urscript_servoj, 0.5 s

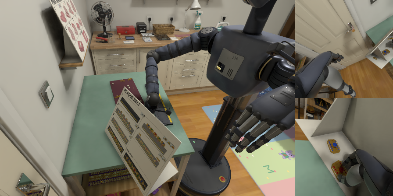R joints 65 27 -99 92 36 -43 50, 532 -13 21, 1 0 -100, 80 61 1, 16, tips 14 25 124, 16 68 125, 7 44 75, -10 40 66, -21 39 59. L joints 84 86 -46 129 88 -93 42, 400 345 427, 0 0 -100, -100 0 0, 96, tips 15 12 123, 21 -106 124, 4 -106 125, -13 -107 122, -28 -104 102. Torso joints 774. Base. Camera 729 474 718, -31 -72 -62, -93 37 3
servoj([1.1324, 0.4716, -1.7282, 1.6031, 0.6308, -0.7492, 0.8750]) # right
rq_move(214) # right
set_thumb([0.014, 0.025, 0.124]) # right
set_index([0.016, 0.068, 0.125]) # right
set_middle([0.007, 0.044, 0.075]) # right
set_ring([-0.010, 0.040, 0.066]) # right
set_little([-0.021, 0.039, 0.059]) # right
servoj([1.4678, 1.4942, -0.8028, 2.2518, 1.5430, -1.6195, 0.7360]) # left
rq_move(0) # left
set_thumb([0.015, 0.012, 0.123]) # left
set_index([0.021, -0.106, 0.124]) # left
set_middle([0.004, -0.106, 0.125]) # left
set_ring([-0.013, -0.107, 0.122]) # left
set_little([-0.028, -0.104, 0.102]) # left
set_torso([0.774])
set_base([0.000, 0.000, 0.0000])

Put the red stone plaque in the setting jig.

servoj([1.1436, 0.4784, -1.7250, 1.6170, 0.6443, -0.7591, 0.8698]) # right
rq_move(255) # right
set_thumb([0.016, 0.041, 0.120]) # right
set_index([0.017, 0.054, 0.122]) # right
set_middle([0.007, 0.044, 0.069]) # right
set_ring([-0.010, 0.040, 0.061]) # right
set_little([-0.020, 0.039, 0.056]) # right
set_base([0.000, 0.000, -0.0002])
